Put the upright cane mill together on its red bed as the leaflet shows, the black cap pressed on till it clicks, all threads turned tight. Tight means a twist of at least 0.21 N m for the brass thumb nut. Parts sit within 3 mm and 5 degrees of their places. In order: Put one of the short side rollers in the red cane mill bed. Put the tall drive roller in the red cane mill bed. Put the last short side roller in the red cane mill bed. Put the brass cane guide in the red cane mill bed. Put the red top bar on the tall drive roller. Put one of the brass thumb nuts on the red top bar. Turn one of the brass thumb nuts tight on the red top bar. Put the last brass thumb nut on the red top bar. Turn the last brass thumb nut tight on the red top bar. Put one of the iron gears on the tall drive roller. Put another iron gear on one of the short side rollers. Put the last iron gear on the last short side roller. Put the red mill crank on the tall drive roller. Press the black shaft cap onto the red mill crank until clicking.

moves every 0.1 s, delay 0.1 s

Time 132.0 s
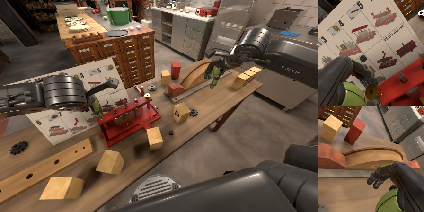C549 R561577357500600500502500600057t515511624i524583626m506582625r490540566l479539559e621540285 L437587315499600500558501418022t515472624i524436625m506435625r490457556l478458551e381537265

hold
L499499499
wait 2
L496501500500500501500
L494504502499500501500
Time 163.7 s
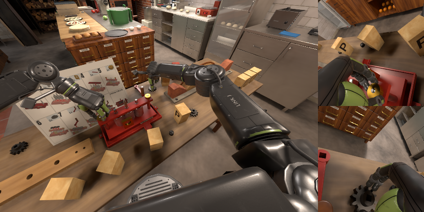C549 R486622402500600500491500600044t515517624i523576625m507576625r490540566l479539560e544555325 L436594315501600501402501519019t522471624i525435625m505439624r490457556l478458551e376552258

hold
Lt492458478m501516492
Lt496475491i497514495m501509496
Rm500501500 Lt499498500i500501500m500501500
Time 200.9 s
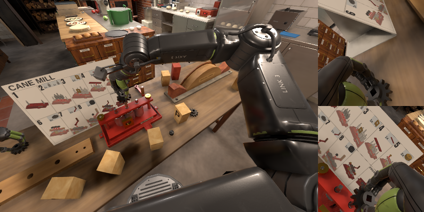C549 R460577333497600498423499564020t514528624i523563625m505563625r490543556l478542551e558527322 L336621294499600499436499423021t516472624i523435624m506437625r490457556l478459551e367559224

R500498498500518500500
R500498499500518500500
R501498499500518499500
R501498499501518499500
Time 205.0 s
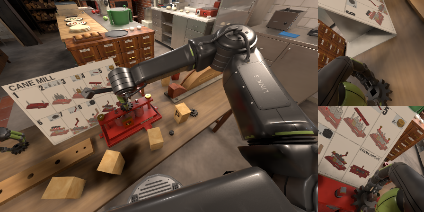C549 R460593333497600501461498592028t514525624i523567625m505568625r490543556l478542551e546528323 L336622294499600500436499423021t516472624i523435624m506437625r490457556l478459551e367559224

Rt501489500i500513499r500498507l500499504
Rt501497500i500504500
Rt500502500i500498500r500499505l500500502
R502497499t500504500i500496500m501502501r500500502 L501497499
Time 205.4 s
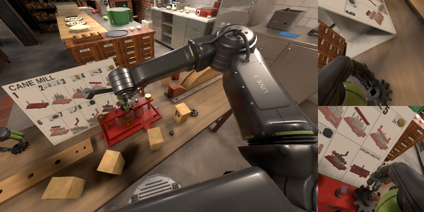C549 R460593333497600501461498592049t515514624i523581625m506575625r490540563l478540556e546528323 L336621294499600500436499423021t516472624i523435624m506437625r490457556l478459551e367559224

R503486500r500500502 L501491500
R508476501i500498500l500500502 L501482500
R526480503500504500500 L502472499
R545489505500508500500m499499500e534490496 L502464499
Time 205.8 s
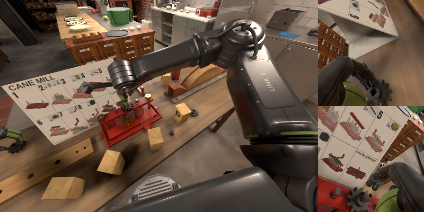C549 R463587333497600501462498592045t515517624i523577625m507577625r490540566l478540558e549525322 L336617294499600499436499423021t516472624i523435624m506437625r490457556l478459551e368558223

R554496506499510500500 L503455500
R554498507499510500500l501499501 L503448500
R554499507500510499500 L506446501
R554499507500509499500 L511448503500499499500
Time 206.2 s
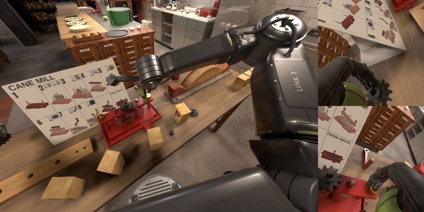C549 R485585336497600501476499597044t515517624i523576625m506576625r490540566l478539559e566523320 L337597294499600500436499423021t516472624i523435624m506437625r490457556l478459551e367554222

R553500507499509499500 L520457506501494499500
R553500507499510499500 L530468508500489500500
R554499507500510499500e541504481 L540480509500485500500
R554499507500509499500e540506478 L548489512501483500500
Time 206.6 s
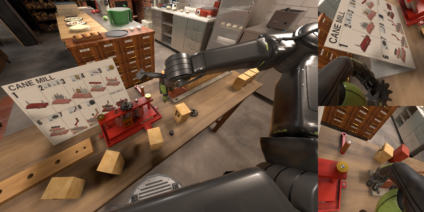C549 R508585340498600501491499600044t515517624i523576625m506576625r490540566l479539560e586525314 L347581297499600499446499416021t516472624i523435624m506437625r490457556l478459551e367551218

R553499507500509499500e539509476 L551495513501482499500
R554500507499510499500 L553497513500482499500
R554500508499510499500 L554498514500483499500
R552504507500509499500 L554498514501483499500
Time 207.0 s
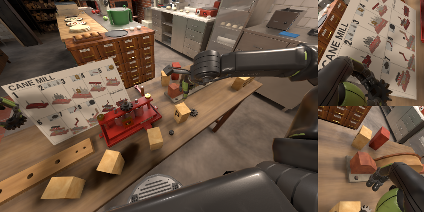C549 R531585344499600500505500600044t515517624i523576625m506576625r490540566l479539560e604529304 L368580303499600499470498405021t516472624i523435624m506437625r490457556l478459551e367550210

R546516506500509499500 L554498514501482499500
R538530504500507499500 L554497513500482499500
R523541503500504500500e510513490 L554498513500483499500e498497528
R509547501e502513500 L554498514500483499500e499495536
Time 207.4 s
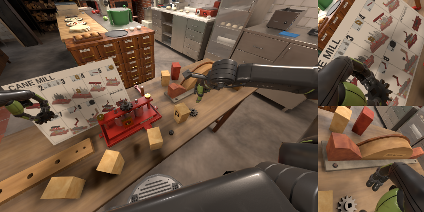C549 R549595347500600500516500599044t515517624i523576625m506576625r490540566l479539560e616538293 L391580309499600499496499400021t516472624i523435624m506437625r490457556l478459551e367551214

R502542500 L553498514500482499500
R501533500 L553499513500482499500
R500517500 L554498513500482499500
L554498513499482499500
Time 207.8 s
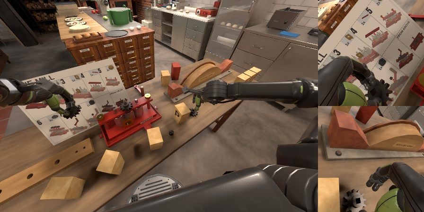C549 R550611347500600500517500599044t515517624i523576625m506576625r490540566l479539560e616544294 L414580315500600499522499402021t516472624i523435624m506437625r490457556l478459551e367549233

L554499513499482500500
L553499512500482500500e535488567
L553499512500483499500e542482561
L550499511500484499500e544474551
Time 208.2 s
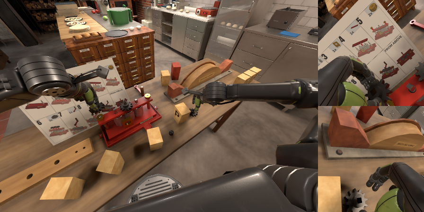C549 R550612347500600500517500599044t515517624i523576625m506576625r490540566l479539560e616544294 L437580321500600499547499412021t516472624i523435624m506437625r490457556l478459551e378545263

L537506508500488500500e537476535
L521512504500492500500e523486519
L508509501e509494507
L501502499
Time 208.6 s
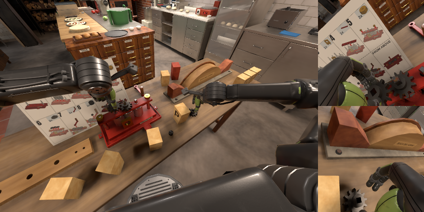C549 R550612346500600500517500599044t515517624i523576625m506576625r490540566l479539560e615544294 L450584324500600499561499421021t516472624i523435624m506437625r490457556l478459551e393537279

hold
hold
hold
hold
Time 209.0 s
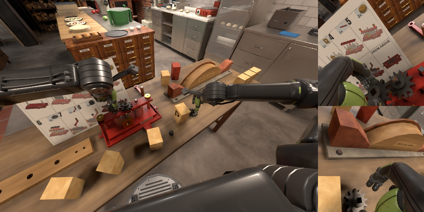C549 R550612347500600500517500599044t515517624i523576625m506576625r490540566l479539560e616544294 L451584324500600499561499421021t516472624i523435624m506437625r490457556l478459551e394536279

L499499498
R499499499 L498500498
hold
hold
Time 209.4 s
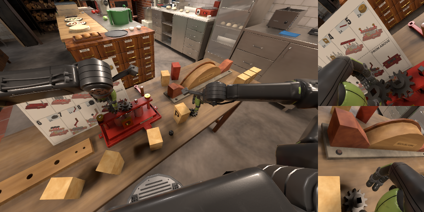C549 R550612347500600500517500599044t515517624i523576625m506576625r490540566l479539560e616544294 L450584324501600499561499421021t516472624i523435624m506437625r490457556l478459551e393537279

L499498499
hold
R499504499 L497499499
R499514499 L493501499501501501500
R499520500 L492503499502502502500
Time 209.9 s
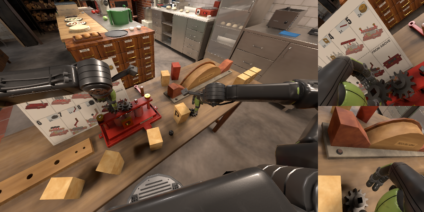C549 R550614347500600500517500599044t515517624i523576625m506576625r490540566l479539560e615544294 L449585324500600499561499421021t516472624i523435624m506437625r490457556l478459551e393537279

R499522500 L495503499
R500517499 L499503499
L500503499
L500503499
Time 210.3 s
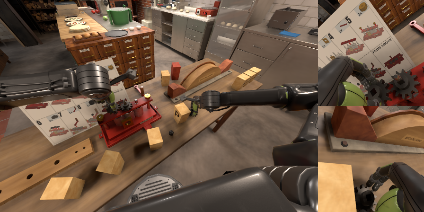C549 R550622347500600500517500599044t515517624i523576625m506576625r490540566l479539560e614547296 L448587324499600501559501420021t516472624i523435624m506437625r490457556l478459551e392538278

hold
R499499499
hold
Rm501500500
Rt500504500i500496500m500495500
Rm500495500
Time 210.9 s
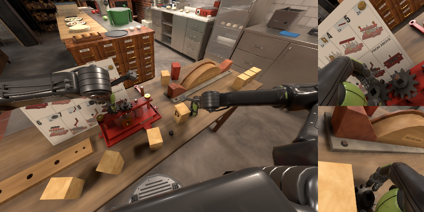C549 R550622347500600500517500599044t515517624i523576625m506576625r490540566l479539560e614547297 L448588325499600501560501420021t516472624i523435624m506437625r490457556l478459551e392539278

Rt500504500i500496500m500495500
Rt500504500i500496500m500495500
Ri500496500m500495500
Rt500503500i500496500m500495500
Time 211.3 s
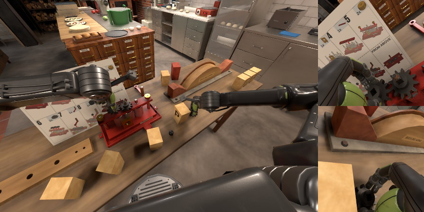C549 R550622347500600500517500599034t515522624i523571625m506570625r490540566l479539560e614547297 L448587324499600501560501420021t516472624i523435624m506437625r490457556l478459551e392539278

Rt500504500i500496500m500495500
Ri500496500m501500500
Rt500504500i500496500m500501500
Rt500504500i500496500
